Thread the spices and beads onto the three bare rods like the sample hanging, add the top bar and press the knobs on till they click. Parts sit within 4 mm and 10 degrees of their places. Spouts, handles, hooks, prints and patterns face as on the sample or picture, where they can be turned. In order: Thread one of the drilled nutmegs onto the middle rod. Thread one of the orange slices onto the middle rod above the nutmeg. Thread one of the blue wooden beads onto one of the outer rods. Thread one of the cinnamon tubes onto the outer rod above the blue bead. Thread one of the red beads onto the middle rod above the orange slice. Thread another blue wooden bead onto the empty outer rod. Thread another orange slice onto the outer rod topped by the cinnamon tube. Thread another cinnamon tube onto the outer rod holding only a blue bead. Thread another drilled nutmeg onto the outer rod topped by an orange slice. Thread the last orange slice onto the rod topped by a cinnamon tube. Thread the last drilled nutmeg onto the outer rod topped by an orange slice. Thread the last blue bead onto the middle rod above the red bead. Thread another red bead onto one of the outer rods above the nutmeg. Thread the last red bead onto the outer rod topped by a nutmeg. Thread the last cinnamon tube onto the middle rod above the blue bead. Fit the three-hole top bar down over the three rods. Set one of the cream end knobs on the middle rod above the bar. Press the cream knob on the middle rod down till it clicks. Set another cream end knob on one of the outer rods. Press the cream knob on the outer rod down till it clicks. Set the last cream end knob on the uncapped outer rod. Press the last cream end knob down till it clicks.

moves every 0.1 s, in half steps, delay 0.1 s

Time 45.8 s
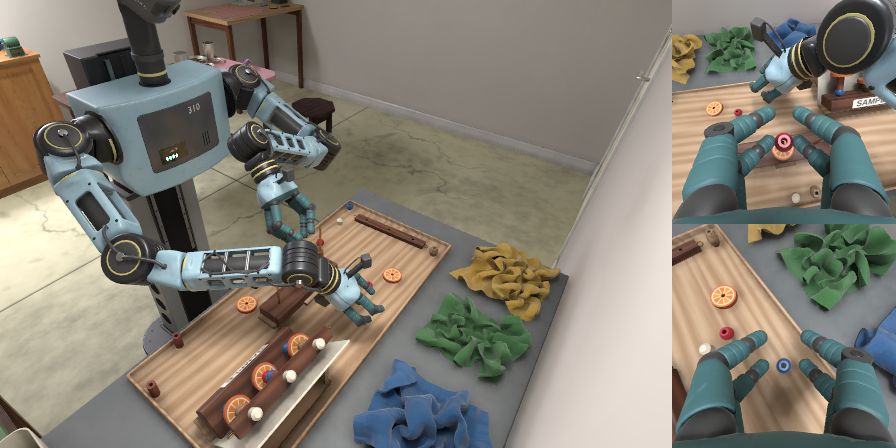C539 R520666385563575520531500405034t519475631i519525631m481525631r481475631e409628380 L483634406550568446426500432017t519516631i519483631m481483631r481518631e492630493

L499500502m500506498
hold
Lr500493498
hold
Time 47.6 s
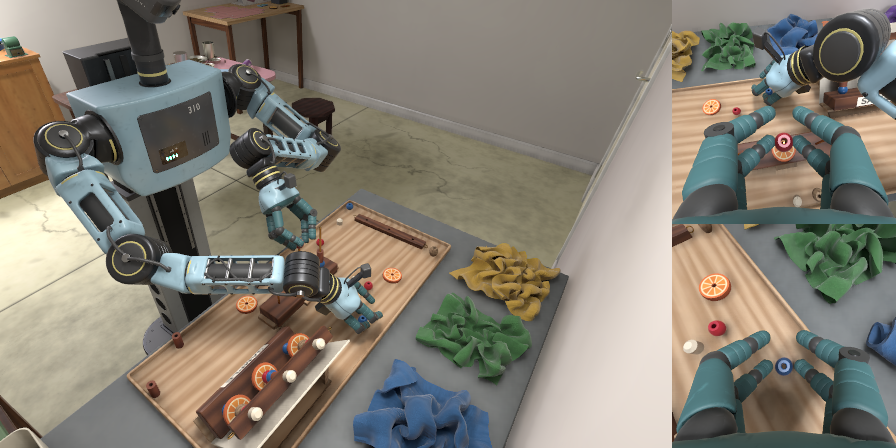C539 R521675385563575520531500405028t519477631i519522631m481522631r481478631e409631383 L484641406549568446426500432017t519516631i519483631m481483631r481517631e491633496

R498510503m500502500 L499562502e496518525
L498570503e495522526
L498570503m500509497
L499560502r500491497e484530521
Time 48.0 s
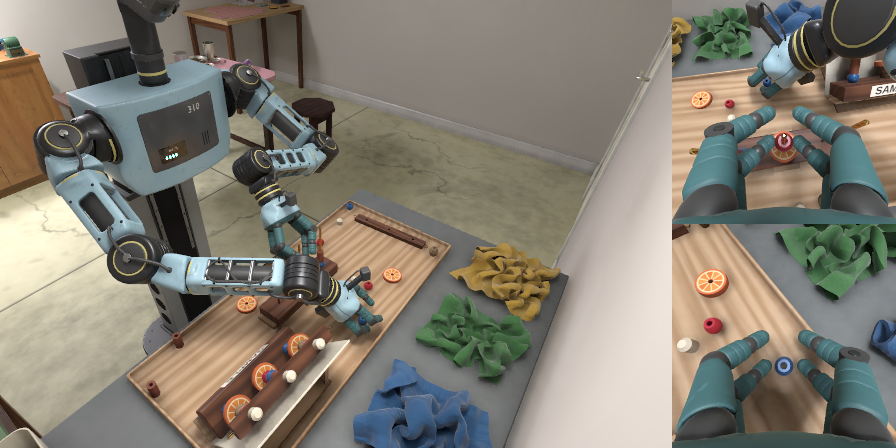C539 R520675386563575520531500405029t519477631i519523631m481523631r481478631e409631383 L484652406550568446426500432017t519516631i519483631m481483631r481517631e490637500

L500546500e478534516
L499530502
L497516500
Rr500498500 L499508502
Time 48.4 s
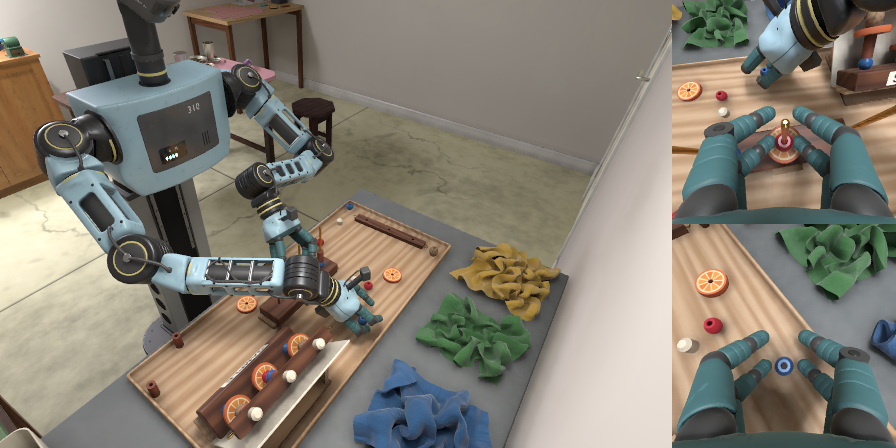C539 R521675386563575520531500405029t519477631i519523631m481523631r481478631e409631383 L484659406549568446426500432017t519516631i519483631m481483631r481517631e487641502

Lm500509498
hold
hold
Rr500498501 Lr500490497
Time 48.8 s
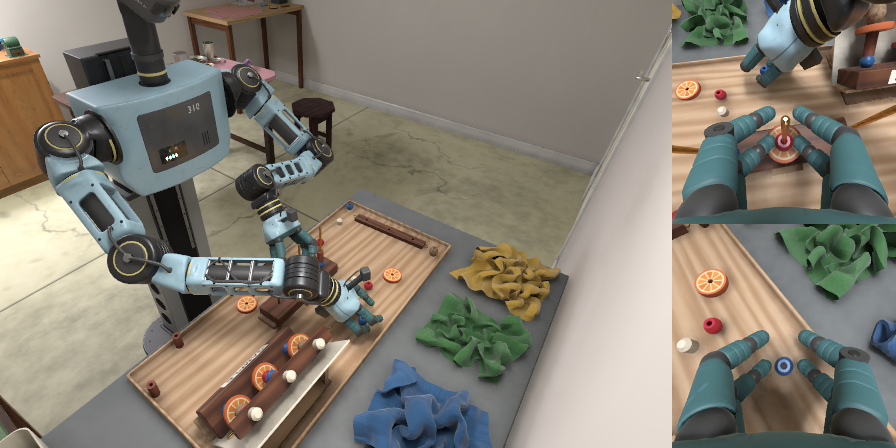C539 R521675386563575520531500405029t519477631i519523631m481523631r481478631e409631383 L484659406549568446426500432017t519516631i519483631m481483631r481517631e487642503

Rt500505500i500494500m500495500r500503501 Lt500512500i500488501m500496499r500503499
Rr500504501 Lt500522500i500478500m500483499r500517499
Rt500505500r500504500 L500498500m500479498r500521499
Rt500501500i500498500m500499500r500502500 L500496500m500481499r500519500
Rt500504499i500494498m500495499r500507498 L500488500m500489500
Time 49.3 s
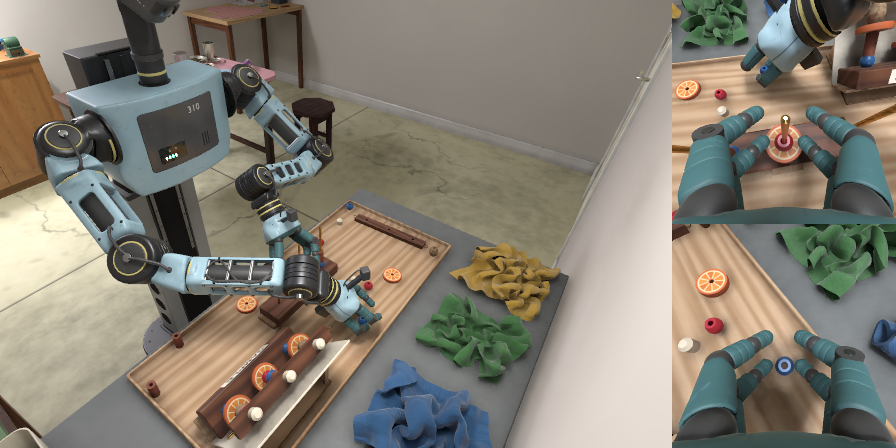C539 R520675386563575520531500405019t519482631i519518631m481519631r481479631e409631383 L484659406549568446426500432054t519536631i519465631m481468631r481531631e487642502

L497478500
L497456500i500499500m500499501
Rt500502499i500497499m500496499 L499430502
R498496499t500498500i500504501m500500501r500504500 L506408502e515468474
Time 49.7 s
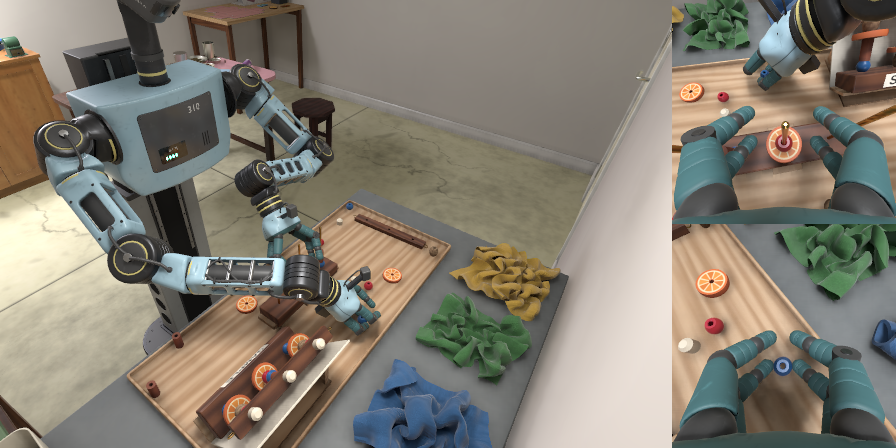C539 R520675386563575521531500405011t519485630i519513630m481517631r481480631e410631383 L483653406549568446426500433060t519538631i519462631m481461631r481539631e488640500

R496486499t500498501 L518398504e521460473
R483468502500498500500r500504500 L537404508e524460486
R467448507500494500500i500502501m500498500r500504500 L557426514e527468508
R447432509500492500500r500504500 L578458520498502499500
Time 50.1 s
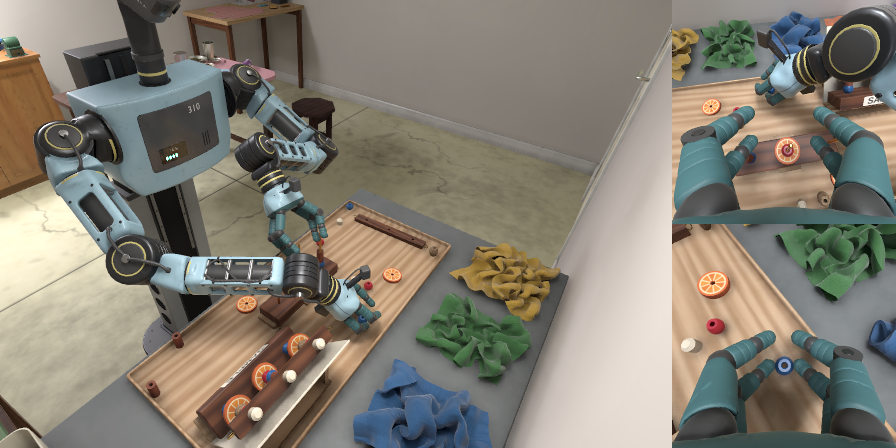C539 R519672386563575521531500405016t519484631i519516631m481519632r481482631e407631380 L488636407549568446426500433060t519538631i519462631m481462631r481539631e492633498

R431422514500490500500m500497499 L597490525497504498500
R419418516500488500500m500496499e438488449 L608520528497506498500
R415416518500486500500 L612542529497506498500
R411416517502484501500 L609558529495508496500
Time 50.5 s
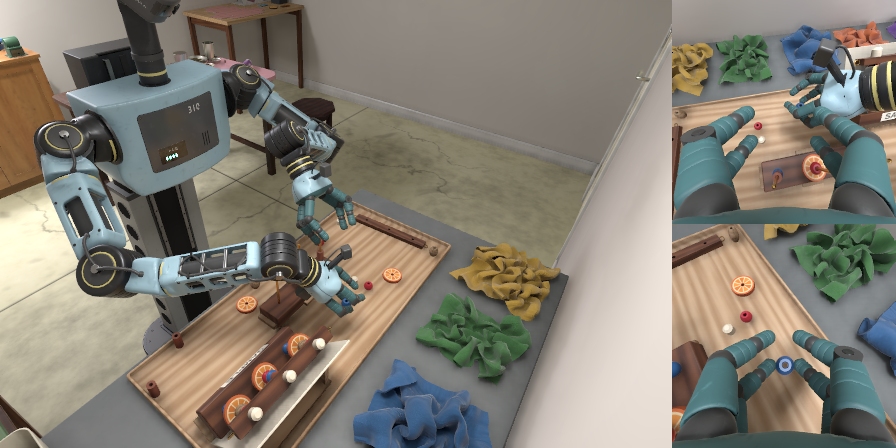C539 R507658388562575524537499407017t519484631i519517631m481519632r481483632e395629371 L506635411548568444424500435060t519538631i519462631m481462631r481539631e495632510

R410418518502484501500m500495498r500504499 L605566528495508496500e503504578
R408422517502484501500r500504498 L599574526495510494500
R405424518502484501500m500495498 L594580525495510494500
R409432516502484501500m500495498 L586582524494512495500
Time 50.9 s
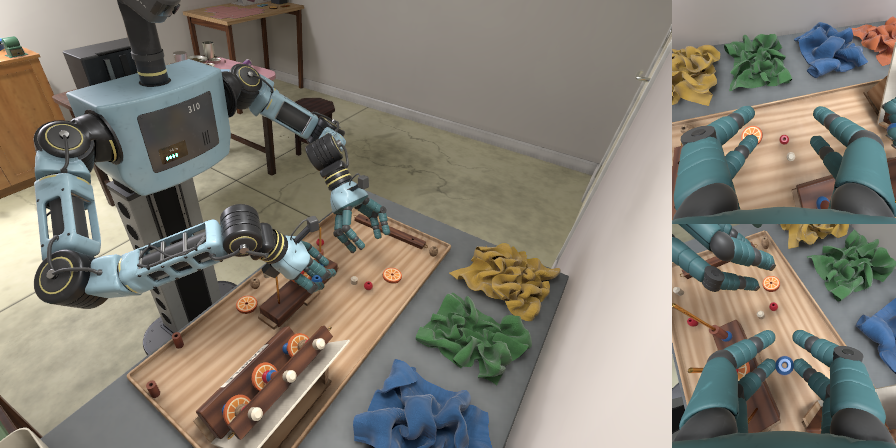C539 R490643391560575530545499411017t519484631i519517631m481518631r481483632e384626365 L525648416546565439420500439060t519538631i519462631m481462631r481539631e495633523

R417444516500486503500 L574580522495510496500
R432460513500488503500m500494498 L556570516495508496500
R449478511502490501500 L537556511497506498500
R465494506r500505498 L521538506
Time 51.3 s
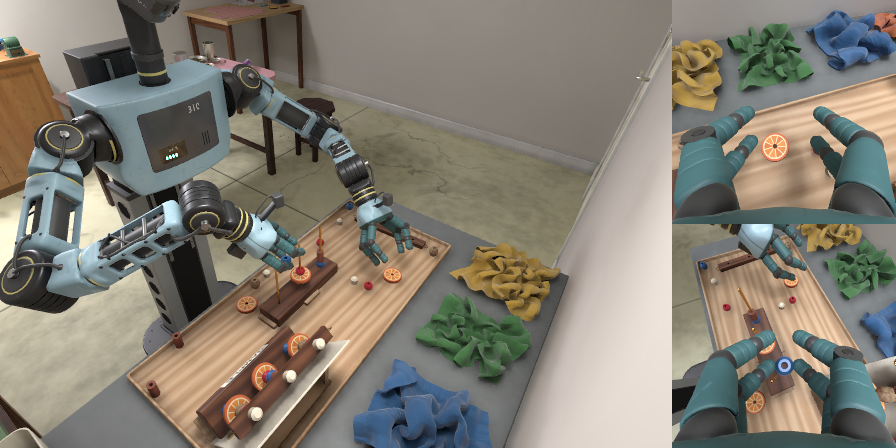C539 R476634393557575534552499414017t519484631i519517631m481517631r481482631e375624362 L539661419544562435417500444060t519538631i519462631m481462631r481539631e493635528

R480502502 L508522503
R490504503 L500512503
hold
R499500502m500494498
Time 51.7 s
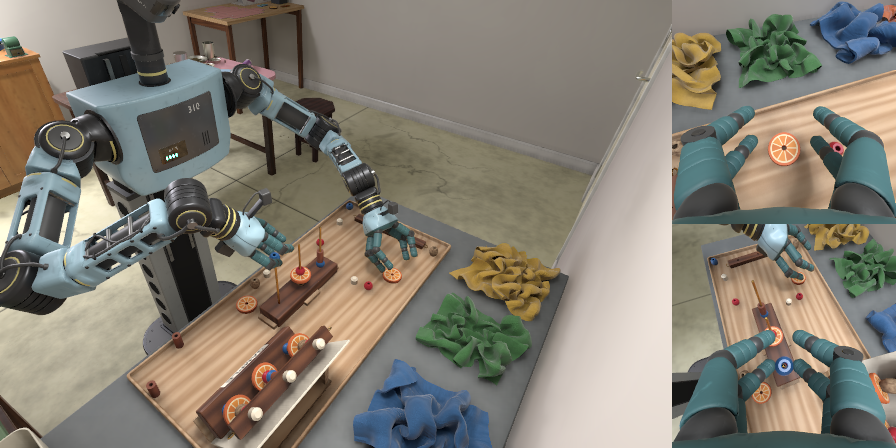C539 R473634394556575536553500415017t519484631i519517631m481517631r481483631e373624361 L541666419543562434416500445060t519538631i519462631m481462631r481539631e493636529

Rr500506498
Rm500493498
hold
R499500502 L498504499t500497500i500504500m500504500r500496500
R498504503 L498514499t500496500i500506500m500506500r500494500
R498508503 L498526499t500498500i500504500m500503500r500496500
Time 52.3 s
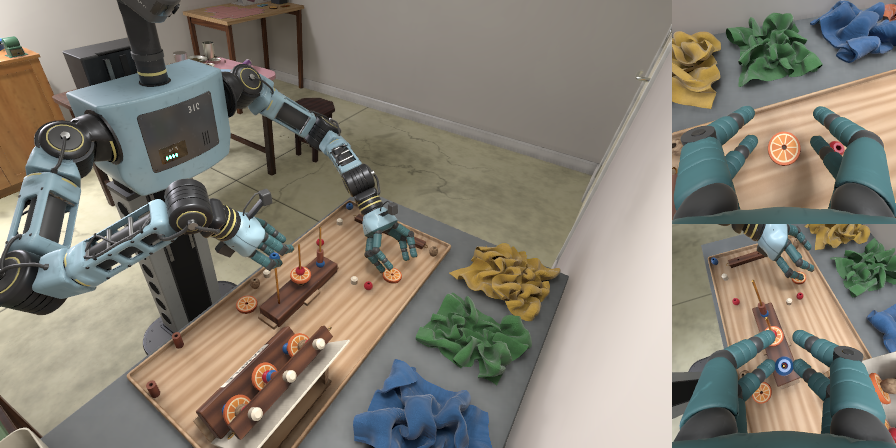C539 R473634394556575536553500416017t519484631i519517631m481517631r481483631e373624361 L541667419543562434416500445056t519536631i519464631m481464631r481537631e493636528

R498512503 L497534500i500499500m500499500r500500501e497506498
R499520502r500507499 L497534500t500501500i500498500m500498500
R499532502 L499532502
R497548500m500492498 L499522502
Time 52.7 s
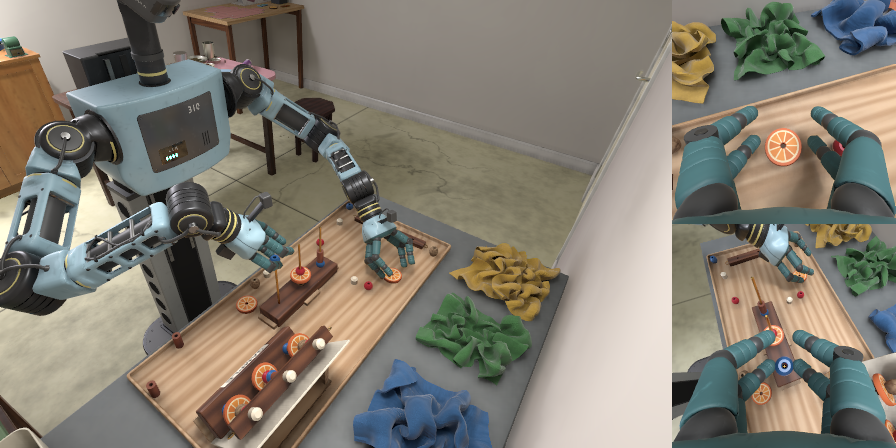C539 R473637394556575536554500416017t519484631i519517631m481517631r481483631e372625362 L541672419543562434416500445055t519536631i519464631m481464631r481536631e492637528

R497562500r500507498 L499514502
R497574500 L499508502
R499578502
R499578502
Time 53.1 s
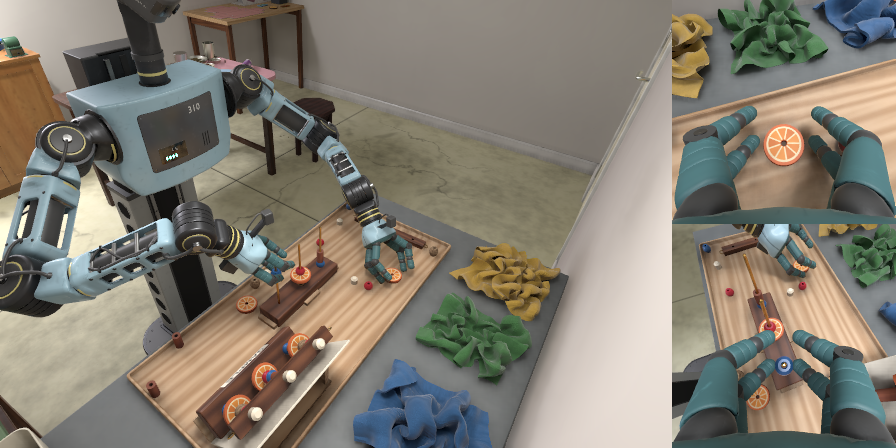C539 R473651394556575536554501416017t519484631i519517631m481517631r481483632e369630364 L541675419543562434416500445056t519536631i519464631m481464631r481537632e491638528

R499578502r500508497 Lr500500499
R499570502m500492498
R499556502
R499538502r500508497 Lm500499500
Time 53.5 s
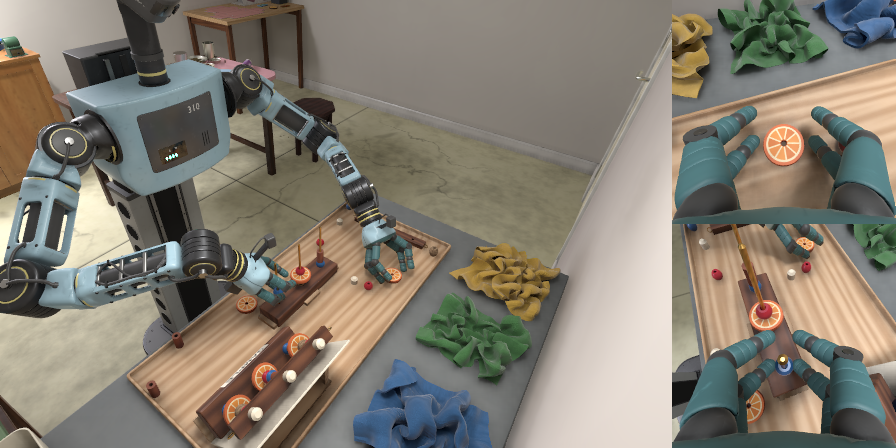C539 R473663394556575536554501416017t519484631i519517631m481517632r481483632e367634366 L541675419543562434416500445056t519536631i519464631m481464631r481537631e491638528

R497524500
R499512502
Rm500491497
hold
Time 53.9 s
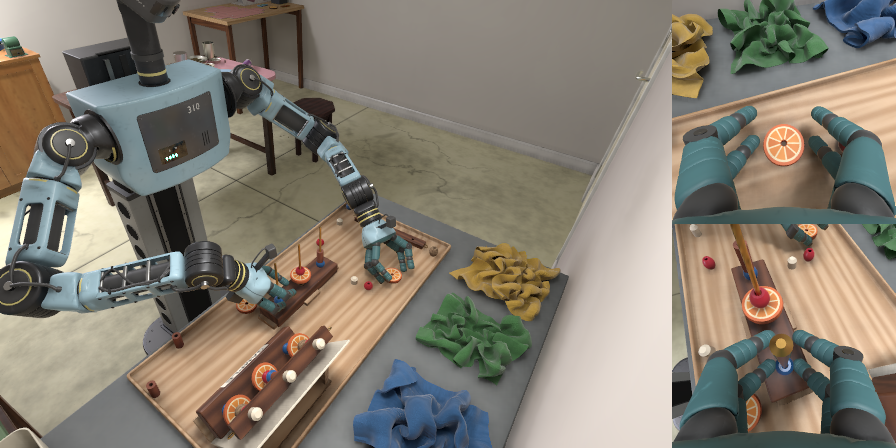C539 R473667394556575536553500415017t519484631i519517631m481517632r481483631e366635367 L541675419543562434416500445056t519536631i519464631m481464631r481537631e491638528

Rr500508497 Lr500500501
hold
hold
Rt500493500i500506500m500498497r500500497 L499500502500502500500t500495500i500505500m500505500r500495500
Rm500499497r500499497 L499500502500504500500
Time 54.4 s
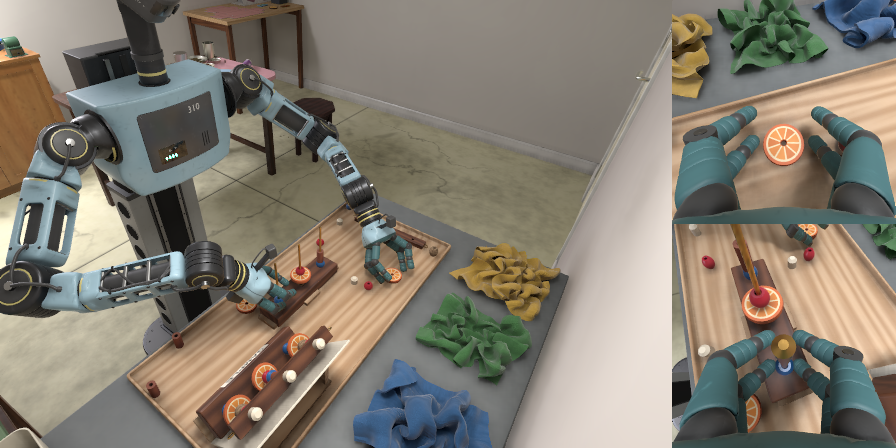C539 R473667394556575536553500415019t519483631i519517631m481517631r481483631e366635367 L540675419543562434416500446055t519535631i519464631m481464631r481536631e491638528

R499496502i500506500m500500497r500498498 Lt500495500
R497494500t500498500m500501498r500498499 Lt500495500i500505500m500505500r500495500
R488492493m500502499r500497500e491488493 Lt500495500i500505500m500505500r500495500
R474490485m500504501r500496502 Lt500495500i500505500m500505500r500495500
